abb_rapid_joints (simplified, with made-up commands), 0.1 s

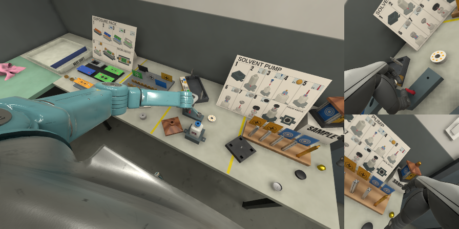R joints 87 61 -107 88 -125 42 -123, 553 -401 203, 0 0 -100, 98 -17 0, 96, tips 15 -12 123, 21 106 124, 4 106 125. L joints 54 25 -82 66 17 -49 66, 581 188 55, 8 11 -99, -100 1 -7, 8, tips 17 -31 106, 18 -64 108, 6 -43 74. Torso joints 430. Base. Camera 97 36 678, 51 29 -81, 49 -87 0
T_ROB_R: MoveAbsJ [86.8,60.9,-106.9,87.6,-125.4,42.1,-122.5], v10, fine, tool0;
T_ROB_R: g_MoveTo 96.0;
T_ROB_R: Set_thumb [15.0,-12.0,123.1];
T_ROB_R: Set_index [21.2,105.6,124.2];
T_ROB_R: Set_middle [4.0,106.3,125.3];
T_ROB_L: MoveAbsJ [54.4,25.0,-81.9,66.5,16.9,-49.0,65.6], v10, fine, tool0;
T_ROB_L: g_MoveTo 8.1;
T_ROB_L: Set_thumb [17.5,-30.5,106.4];
T_ROB_L: Set_index [17.7,-63.9,107.9];
T_ROB_L: Set_middle [6.4,-43.4,73.7];
Set_torso [430.5];
Set_base [0.0,0.0,0.0];

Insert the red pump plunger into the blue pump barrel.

T_ROB_L: MoveAbsJ [54.1,24.8,-81.9,66.1,16.1,-49.0,66.2], v20, fine, tool0;
T_ROB_L: g_MoveTo 7.9;
T_ROB_L: Set_thumb [17.5,-30.4,106.3];
T_ROB_L: Set_index [17.7,-63.8,107.8];
T_ROB_L: Set_middle [6.4,-43.4,73.1];
